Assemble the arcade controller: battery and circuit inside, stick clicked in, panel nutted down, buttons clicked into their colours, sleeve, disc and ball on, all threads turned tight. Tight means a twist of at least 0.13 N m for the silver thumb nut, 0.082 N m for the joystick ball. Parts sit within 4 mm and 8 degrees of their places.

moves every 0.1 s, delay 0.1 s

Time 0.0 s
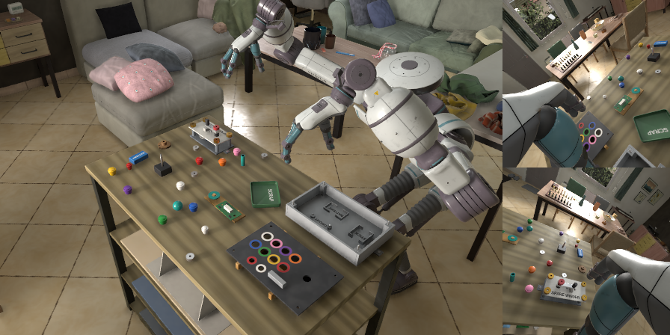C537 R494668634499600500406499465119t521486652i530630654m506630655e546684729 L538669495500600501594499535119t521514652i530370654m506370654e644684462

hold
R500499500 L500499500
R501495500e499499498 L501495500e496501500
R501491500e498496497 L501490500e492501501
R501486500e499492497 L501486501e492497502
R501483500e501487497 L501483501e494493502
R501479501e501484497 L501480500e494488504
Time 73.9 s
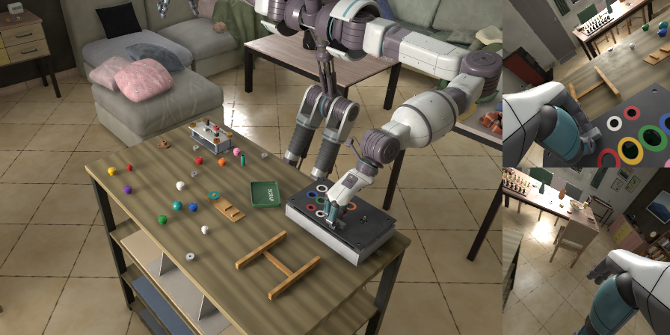C537 R424636715500600500403500477119t521486652i530630654m506630655e467630825 L562719476500600503576498565009t522456653i529427654m506426654e676636550

L500506500
L500506500
L500506500
L500506501
L500505501
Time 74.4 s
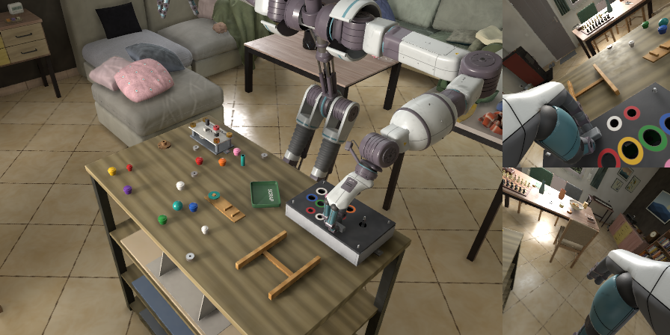C537 R424636715500600500403500477119t521486652i530630654m506630655e467630825 L562722477500600503576498565009t522456653i529427654m506426654e675636550

L500503500
hold
L500500500
hold
hold
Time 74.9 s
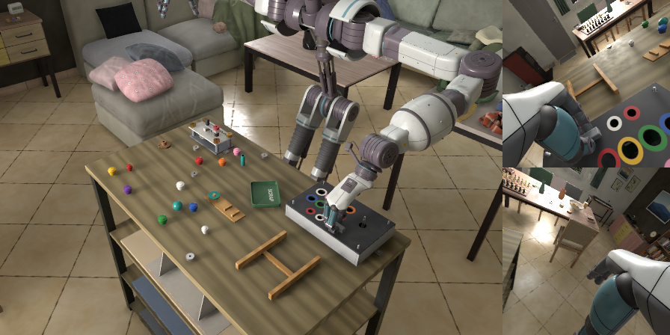C537 R424636715500600500403500477119t521486652i530630654m506630655e467630825 L562723477500600503576498565009t522456653i529427654m506426654e675636550

hold
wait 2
L500500500500500501500t502479493i500514495m500507498
Lt500498500i500501500m500501500
L500500500500500500500t500501500i500499500m500499500
L500500500
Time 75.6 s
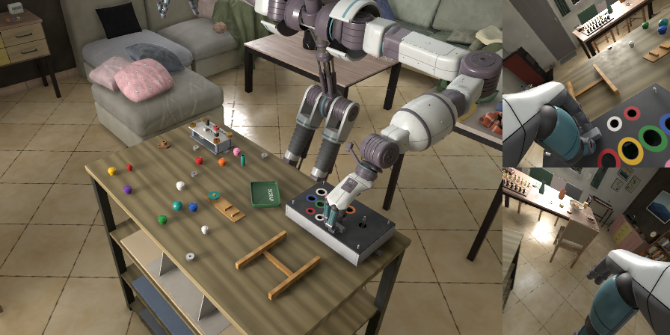C537 R424636715500600500403500477119t521486652i530630654m506630655e467630825 L562722477499600503576499565012t522458654i529426655m506426654e676636550

Lt500500499i500499499m500499499
Lm500499500
Lt500503500i500496500m500495500
Lt500508499i500492500m500493500
Lt500508500i500494500m500494500
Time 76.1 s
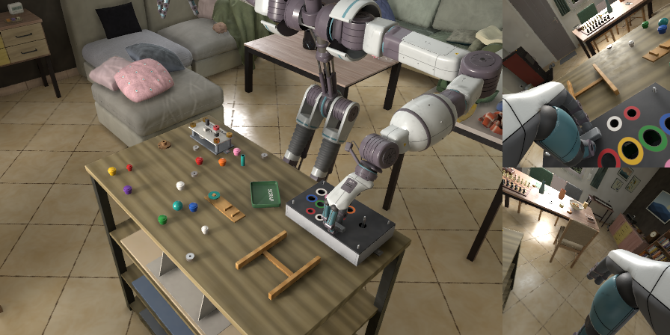C537 R424636715500600500403500477119t521486652i530630654m506630655e467630825 L562722477500600503576498565018t522460653i529422654m506422654e676636550

Lt500505500i500498500m500498500
L500495500
L501486500t500499500
L501477500
L501473500
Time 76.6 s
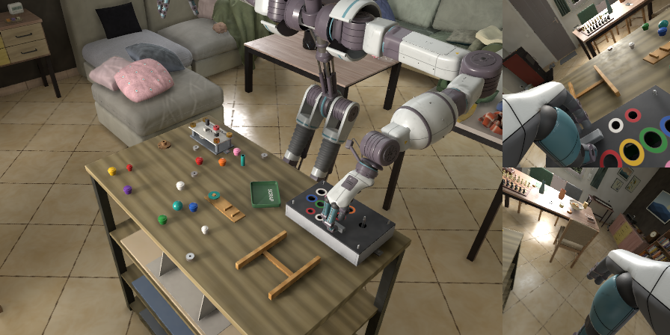C537 R424636715500600500403500477119t521486652i530630654m506630655e467630825 L562718476499600503576499565027t521466653i529419654m506418654e677635551

L500477501
hold
L499497500
hold
hold
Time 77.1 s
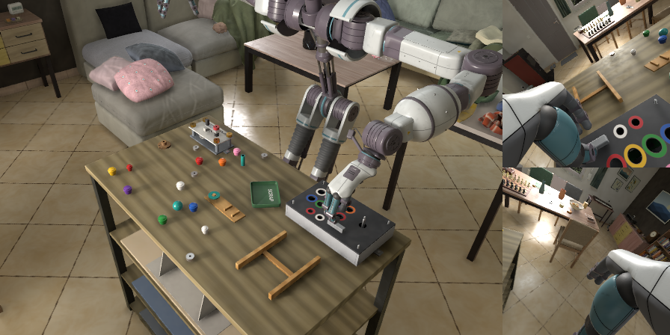C537 R424636715500600500403500477119t521486652i530630654m506630655e467630825 L562712477500600503576499565027t522465653i529419654m506418654e678635551

hold
Lt500504501i500494502m500504498
Lt499518503i498479503m501517485
Lt500535502i495463501m502528462
Lt500539499i493462497m502522448
Lt501531496i494473495m501507461
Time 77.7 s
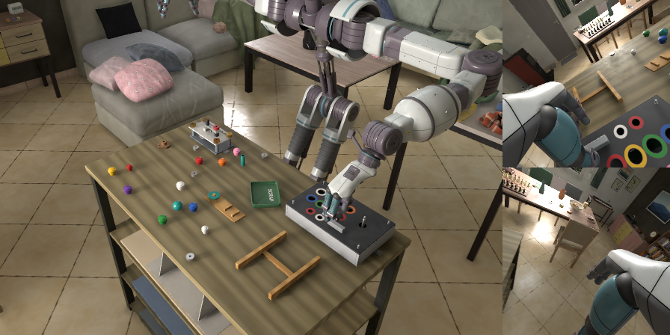C537 R424636715500600500403500477119t521486652i530630654m506630655e467630825 L562712477500600503576499565054t521490656i526390657m507442626e678635551

Lm501501481
Lm501501493
Lm501501495
hold
Lm500499498
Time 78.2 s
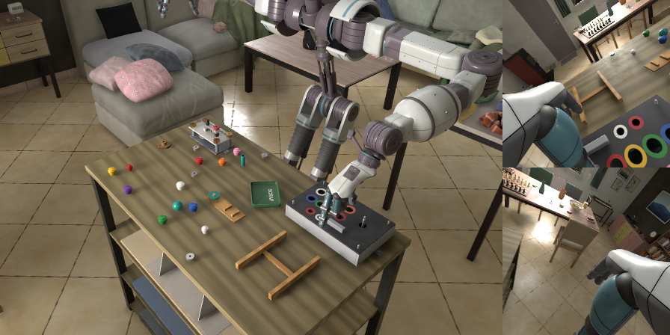C537 R424636715500600500403500477119t521486652i530630654m506630655e467630825 L562712477500600503576499565084t522513652i521371653m509446594e678635551

hold
Lt500496501i500503501
L498496504500501500500t500492501i500510502
L495490511500503500500t500489501i500513502
L490488523500506500500t500489500i500513501
L484491537500509500500t500490500i500511500
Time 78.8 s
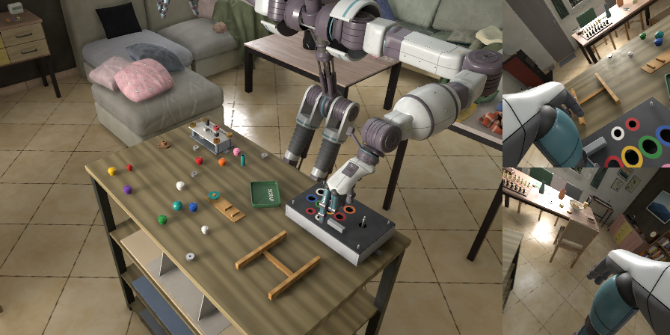C537 R424636715500600500403500477119t521486652i530630654m506630655e467630825 L560709481500600503578499562067t522502653i522384655m509446593e679635552

L478497548500512500500t500490500i500511500
L475501553500515500500t500489500i500511500
L474505554500517500500t500489500i500511500
L474507554500518500500t500489500i500511500
L474509554500518500500t499489500i500511500
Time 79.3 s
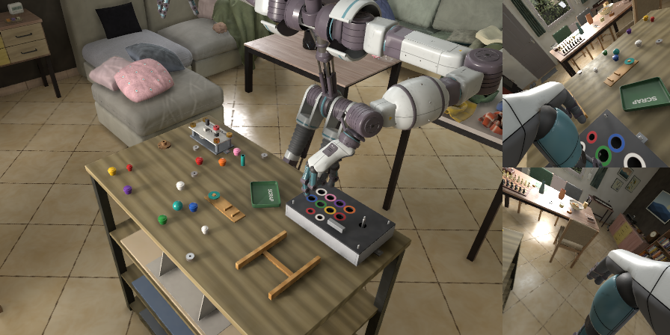C537 R424636715500600500403500477119t521486652i530630654m506630655e467630825 L548709507500600501592499540042t522486653i522402655m509446593e679635552

L475509554500518500500t500490500i501511500
L475509554501519500500t500491500i501506500
L474509554501519500500t500491500i501505500
L474510554501520500500t500493499i501511498m500500499
L474510554501520501500t500502500i500502500m499500500
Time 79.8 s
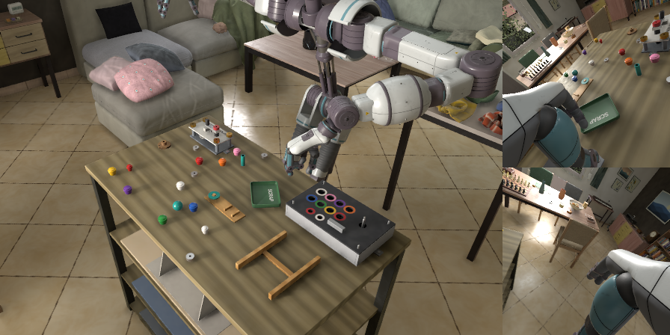C537 R424636715500600500403500477119t521486652i530630654m506630655e467630825 L536714534501600501600499509021t521472653i523414655m509446593e672635547

L475509554501519501500t500501500
L475509554500519500500t500498500i499500500e472502481
L474510554500519500500t501484497i502514496m500500497e468500479
L473510554500519501500t500499500i500499500m501500500e463501479
L474513555501518500500t500502501
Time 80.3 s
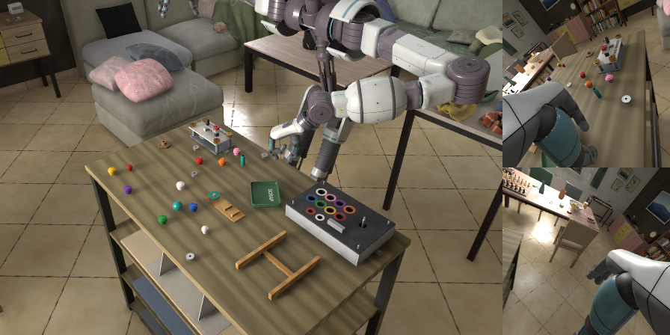C537 R424636715500600500403500477119t521486652i530630654m506630655e467630825 L524719561501600500597499476009t522464652i524423653m508446591e658637538

L475513553501516500500m500500502
L477518551501515500500
L478519547500513501500e456509483
L483521535500510501500
L490521521500506501500
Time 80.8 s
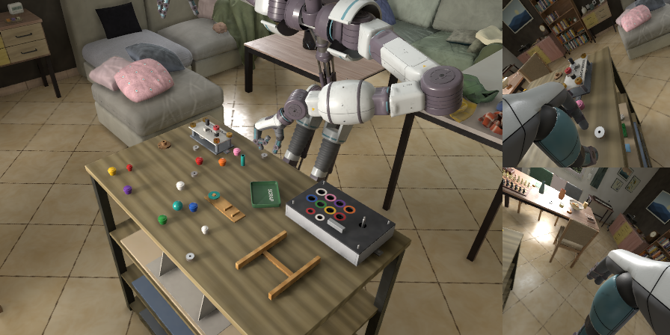C537 R424636715500600500403500477119t521486652i530630654m506630655e467630825 L514727585501600500588499453020t521471654i523414655m508446593e636641530

L496516508
L500508502
L501502500501500500500
hold
hold
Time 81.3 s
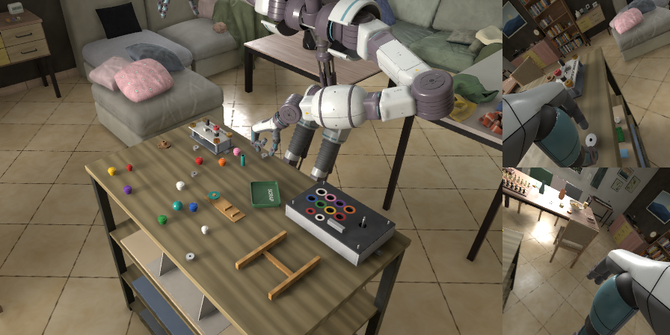C537 R424636715500600500403500477119t521486652i530630654m506630655e467630825 L513731587500600501587500451020t521471654i523414655m508446593e634643529

L499500500
L499501500
L498503500
L499505500
L499506500
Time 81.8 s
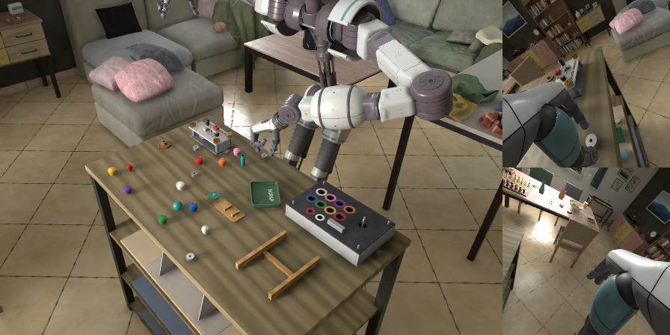C537 R424636715500600500403500477119t521486652i530630654m506630655e467630825 L512732588500600501587500451020t521471654i523414655m508446593e633643529

L500506500
L500506500
L500506500
L500506500
L500506500
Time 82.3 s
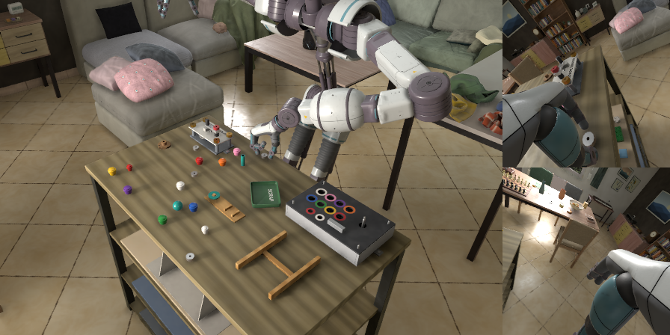C537 R424636715500600500403500477119t521486652i530630654m506630655e467630825 L512735588501600501587500451020t521471654i523414655m508446593e632645529

L500506500
L500500500
Li499499500
hold
hold
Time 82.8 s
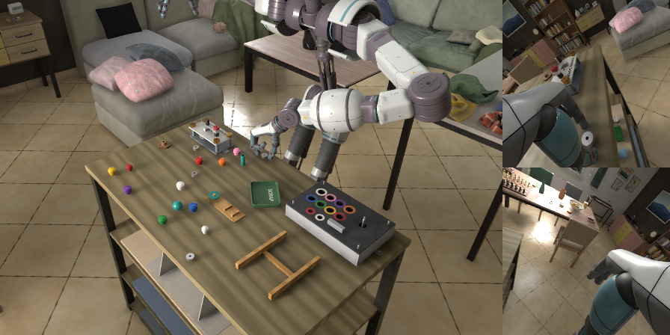C537 R424636715500600500403500477119t521486652i530630654m506630655e467630825 L512736588501600501587500451021t522471654i522414655m508446593e632645529

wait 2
L501500500t500497499i500501500
Lt500494499i501504500
Lt500495500
Li500504500
Lt500497500i500504500
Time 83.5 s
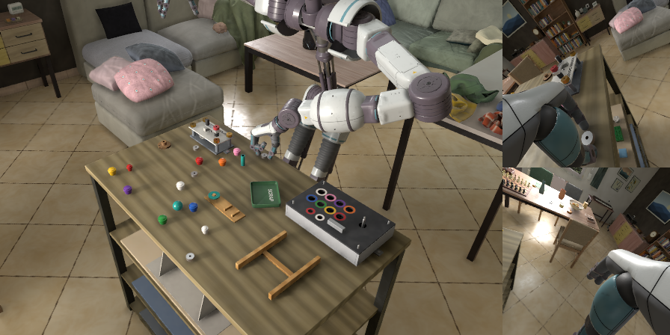C537 R424636715500600500403500477119t521486652i530630654m506630655e467630825 L512736588500600501587500451014t522466653i523417655m508446593e633645529

Lt499496500i500504500
Li500504500
Lt500496500i501504500
Lt501500500i500501500
Lt501496499i501504499m500500499
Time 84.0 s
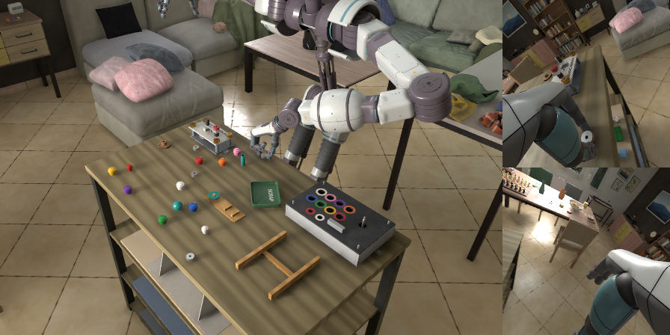C537 R424636715500600500403500477119t521486652i530630654m506630655e467630825 L512736588500600501587500451009t521462653i523421655m508446593e633645529

Lt501491497i501509497m500501496
L501495499t501489497i502511497
L501485499499499500500i501510497m500500496
L507474493499497501500t501489497i501510497m500500496
L516467483500493500500m500500496
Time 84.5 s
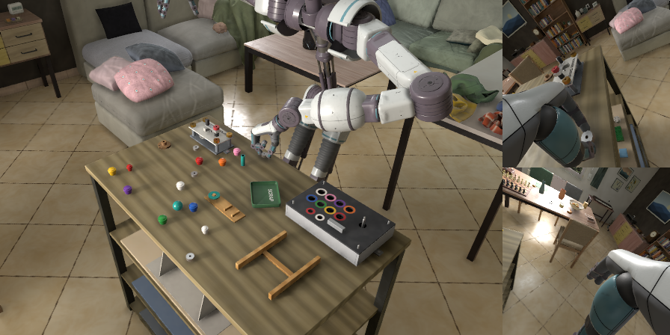C537 R424636715500600500403500477119t521486652i530630654m506630655e467630825 L513732587500600500588500452007t521461653i524422654m508446588e635643530

L526468471500489500500m500500496
L534475463500486500500
L538483458500485500500m500500496
L540488455500484500500
L539491455500484500500m500500496
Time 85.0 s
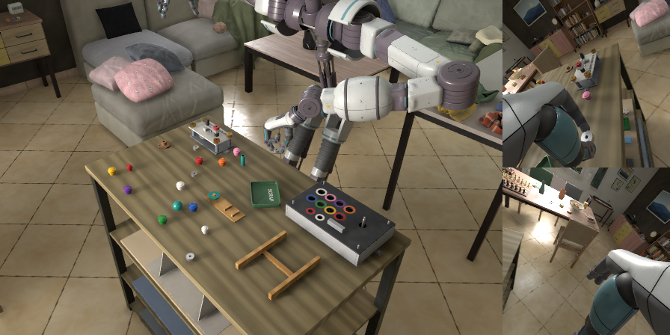C537 R424636715500600500403500477119t521486652i530630654m506630655e467630825 L527719570500600500596500471006t521461653i523422654m509446583e663637541

L540493455500483500500
L539494455500482499500m500499498
L540495455500481499500e539496532
L540496455500481500500e534499532
L540496455500481500500e532501532
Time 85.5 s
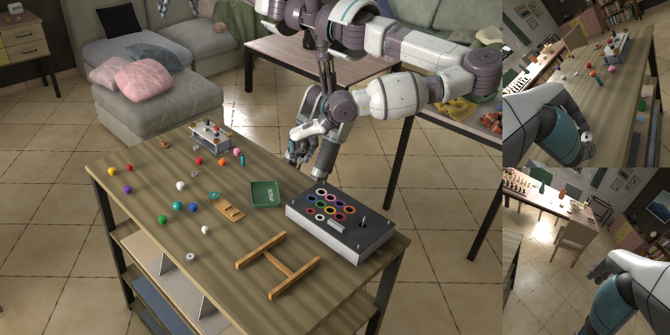C537 R424636715500600500403500477119t521486652i530630654m506630655e467630825 L547716547500600501600500502007t521461653i523422654m509445579e685635557

L539494454499481500500
L540497456500481499500
L540495455500481499500
L540495455500481500500e517498522
L539496454499482500500e514501519
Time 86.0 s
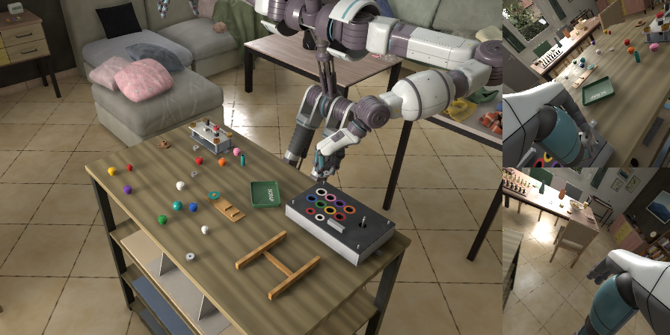C537 R424636715500600500403500477119t521486652i530630654m506630655e467630825 L566714524500600501594500534007t521461653i523422654m509445579e697633570

L539496454499482500500e511502516
L540497455499482499500e510500514
L540495455499483500500e508500512
L540497455499484500500e506499509
L540500455500484499500e503502505
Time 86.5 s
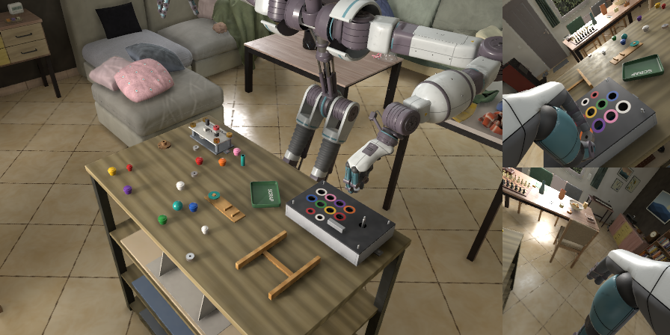C537 R424636715500600500403500477119t521486652i530630654m506630655e467630825 L586711501499600501579500561007t521461653i523422654m509445579e702634577

L538503456500485499500
L536506457499487499500
L528512466499490500500
L517517480499494500500
L507516492
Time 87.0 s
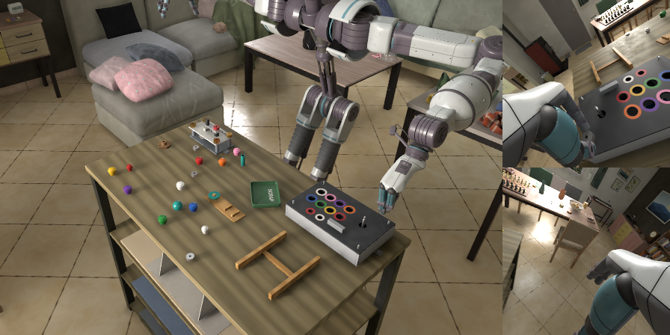C537 R424636715500600500403500477119t521486652i530630654m506630655e467630825 L602714482499600501565500576007t521461653i523422654m509445579e701633577

L501509498
Le501504501
hold
hold
hold
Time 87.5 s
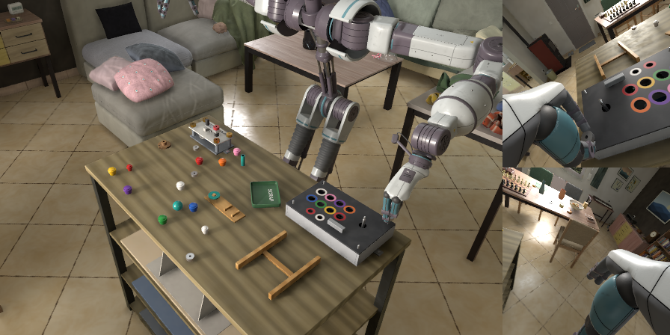C537 R424636715500600500403500477119t521486652i530630654m506630655e467630825 L603718480499600500563501578007t521461653i523422654m509445579e701634576

L500501499
L499502499
L499504499
L500506500
L500507500
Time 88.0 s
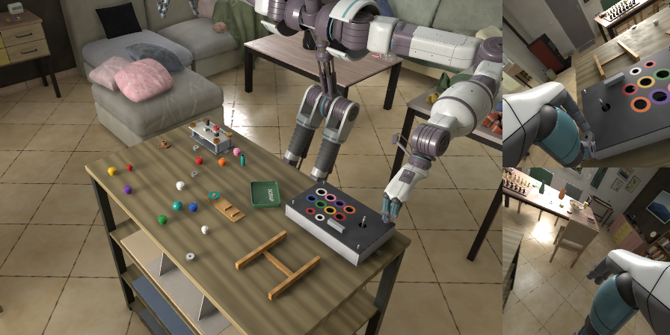C537 R424636715500600500403500477119t521486652i530630654m506630655e467630825 L603719480499600500563500577007t521461653i523422654m509445579e700634575

L500506500
L500506500
L500505500
hold
L500500500
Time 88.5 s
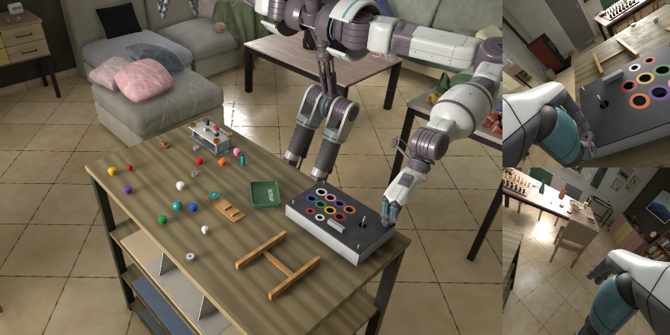C537 R424636715500600500403500477119t521486652i530630654m506630655e467630825 L603722480499600500563501577007t521461653i524423654m509445579e700634575

Lt503489498m500499499
hold
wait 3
L497500496500500499500t502492498i501507498
L495500491t500497499i500503499
L497500487t500499500i500499500
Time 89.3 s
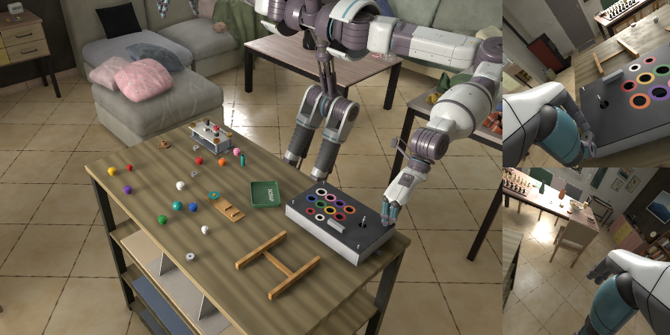C537 R424636715500600500403500477119t521486652i530630654m506630655e467630825 L603722479500600500563500577009t522463654i524424654m509444578e699634574

L500500484t500498500
L500501482i500496501
L499501484t500494498i499497500
L506501496t502495498i499496500
L515500511t503497498i499496500
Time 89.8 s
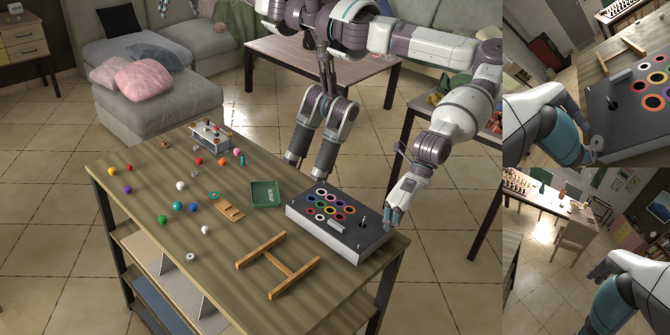C537 R424636715500600500403500477119t521486652i530630654m506630655e467630825 L604722472501600500563499577015t519467654i523421654m509444578e697634571

L521499523i500498500e518499526
L517498525t501503500i500499500m500501503e516500524
L504499516t500503501i500499501m500502508
L490500505m500502509
L482502502i500502500m500500507
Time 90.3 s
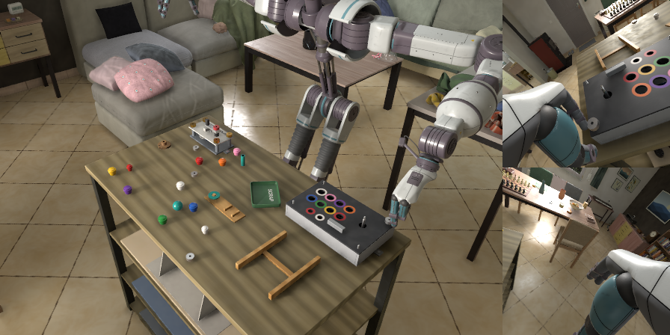C537 R424636716500600499403500477119t521486652i530630654m506630655e467630825 L610721481500600499563500578018t522468653i522414655m509446583e702633579

L482501505i501504499m500500503
L487500510m500499502
L492499514500500500500i501506499m500500501
L498499515i501507499
L500500513i501507498
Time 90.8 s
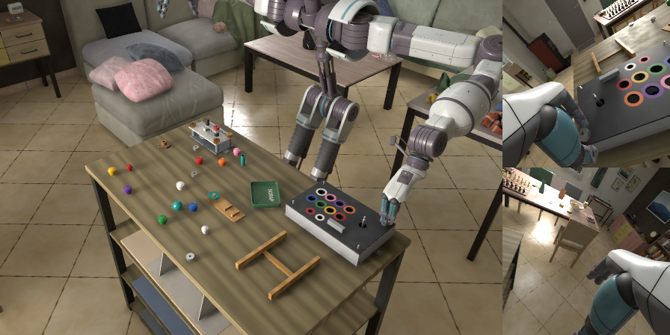C537 R423636715500600500403500477119t521486652i530630654m506630655e467630825 L603722484500600499563500578019t522469653i523413655m509446589e702633578

L492501501i501508498e497502495
L482501487i500507498e488506482
L477500477i500503500
L482502477i499497501m500500502
L496499485i499496501m500500503
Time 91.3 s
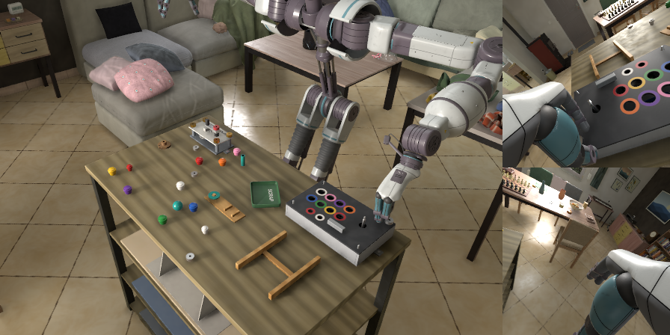C537 R424636715500600500403500477119t521486652i530630654m506630655e467630825 L597722481500600500563500578015t522469653i523420654m509446589e697634571

L510499495i499496501
L518499498m500500502
L518500496t496500499
L514500490t494499499
L508500486t494497499
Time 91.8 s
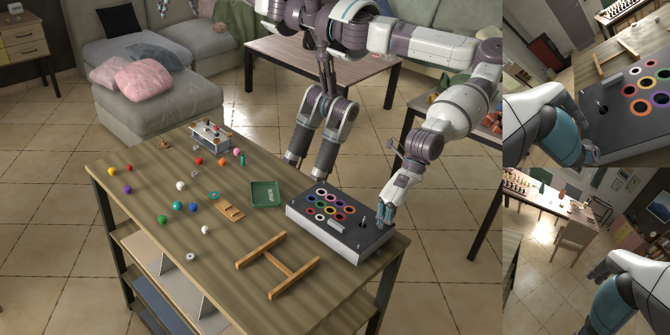C537 R424636716500600500403500477119t521486652i530630654m506630655e467630825 L602722478500600500563500578020t524471654i523416655m509446592e698634572

L502501484t495496499
L500500486t497494499
L508500498t500493499
L517500513t502494500e513501518
L522500524t503496500e518501526
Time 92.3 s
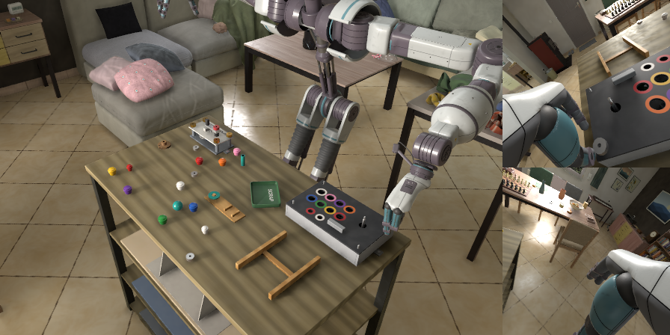C537 R423636715500600500403500477119t521486652i530630654m506630655e467630825 L605722473501600500563500578016t518467653i523416655m509446592e699634573

L517499525t503501501
L504500516
L490501505t501503500
L483501502
L482501505m500500501
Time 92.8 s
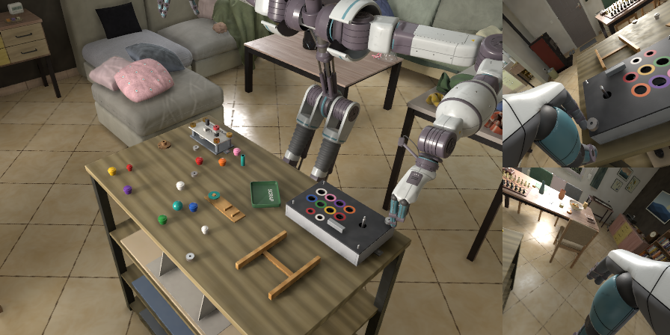C537 R424636715500600500403500477119t521486652i530630654m506630655e467630825 L609722480500600499563501578018t521468653i522412655m509446592e702633578

L488500510i501506499
L493499513
L498500515i501506498
L500501513i501507498
L492501501i500508498e498503496
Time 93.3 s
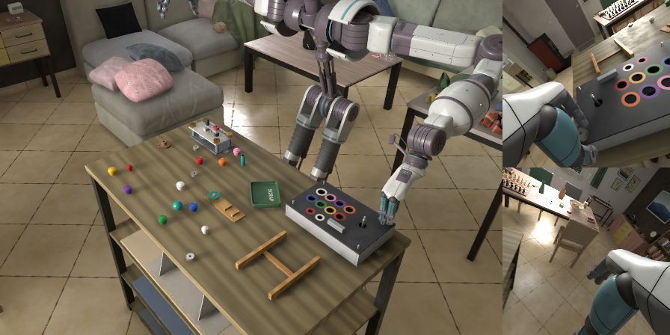C537 R424636715500600500403500477119t521486652i530630654m506630655e467630825 L603722486500600499563500578018t521468653i523413655m509446593e702633579

L483501489i500506499e490505484
L484500488i500504500
L493502494i499498501
Li499496501
L500499501
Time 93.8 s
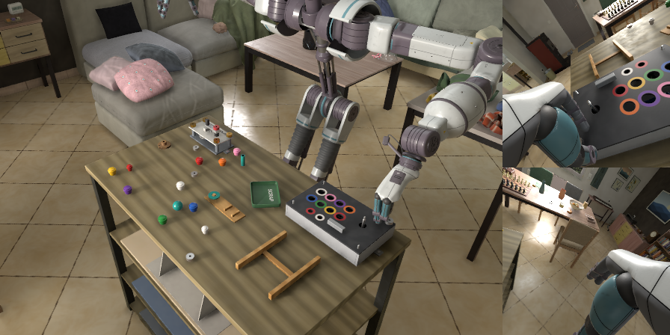C537 R423636715500600500403500477119t521486652i530630654m506630655e467630825 L599722483500600500563500578016t521468653i523418654m509446593e699634574

hold
hold
L493501490
L489501482
L497500484
